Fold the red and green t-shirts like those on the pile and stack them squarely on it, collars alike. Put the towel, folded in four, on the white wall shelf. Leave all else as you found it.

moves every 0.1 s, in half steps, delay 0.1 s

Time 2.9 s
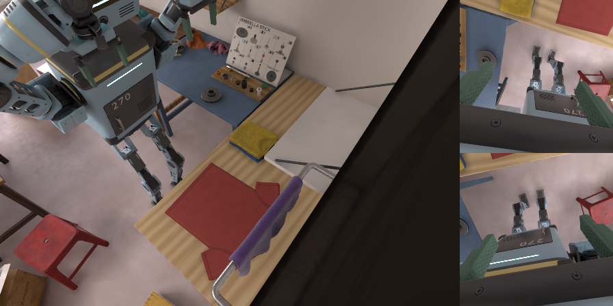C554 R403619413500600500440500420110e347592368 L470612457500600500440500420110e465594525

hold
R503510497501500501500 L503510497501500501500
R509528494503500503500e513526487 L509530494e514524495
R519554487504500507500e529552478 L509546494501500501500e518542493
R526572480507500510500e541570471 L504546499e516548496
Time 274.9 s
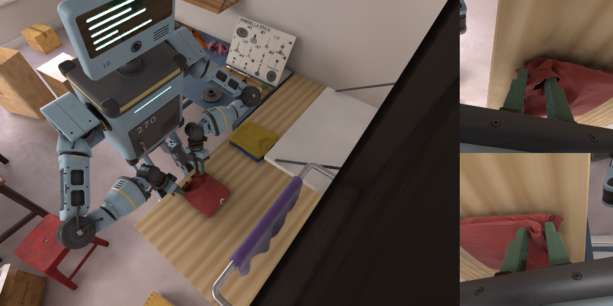C554 R433759386541591511428524565031e372691315 L451760410501591458583476450031e512705480

R487490510506496506510 L489488511506504506510
R487480507508496509500 L490480510507504510500
R489472506510494513506 L490474510510504513506
R491468503511494517500 L493470507511506514500
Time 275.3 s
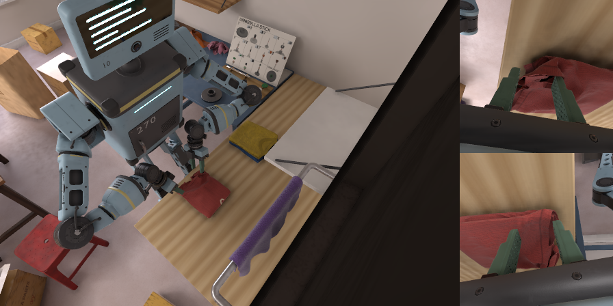C554 R430756387535592516425518564049e372689314 L449756412495592462583482447049e513704480

R494470503513494516500 L497470503511508514500
R497480503508496509500 L500480503508506511500e516476496
Re507486496 Le509488497
hold
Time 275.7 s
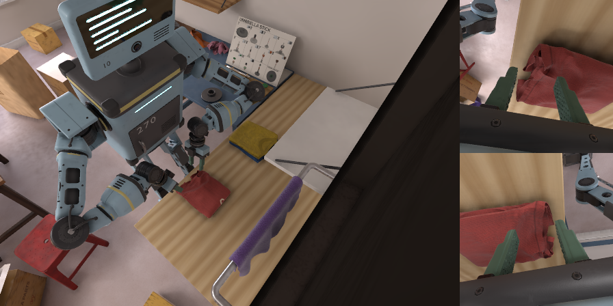C554 R429751388527594523422507562050e373683312 L448751413485594469581494442049e516699480

hold
hold
hold
R503502500500500500504 L500502497499498499504
R510512507499500496500 L504512487494498497500
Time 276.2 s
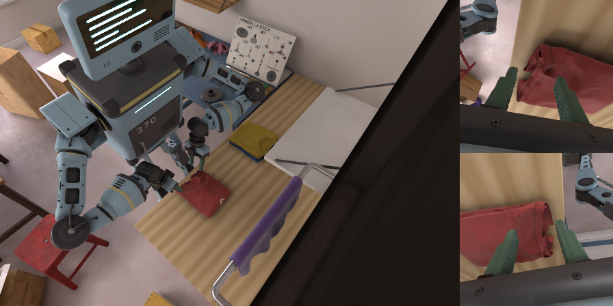C554 R429751388527594523422507562050e374682312 L448751413486594469581493442051e516699480

R515526513497502491500 L507526479492496494500
R510538510494504491500 L504538484490496493500
R503542503494504491500 L500540494493496493500
R500528500 L500526500496498496500
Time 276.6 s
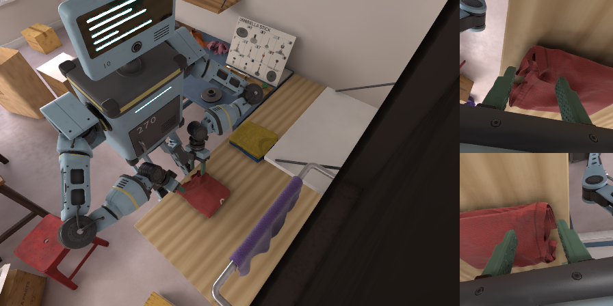C554 R431757390532593520423513563054e375687314 L449757410490592463583487445053e514702480

R499510499499500499500
hold
L500500500
hold
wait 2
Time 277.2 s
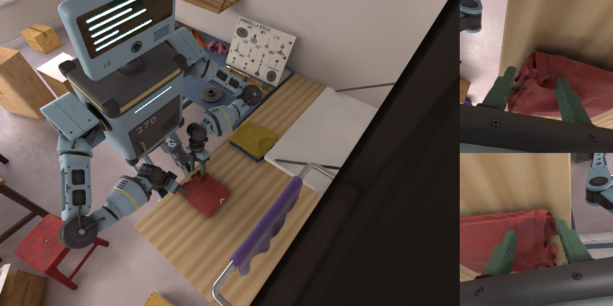C554 R431760390533592519424514563054e374690315 L449760410492592462583485446053e513704481

R500502500 L500502500
R500508500 L500508500
R500512500 L500512500
R500512500 L500510500
R500510500 L500510500
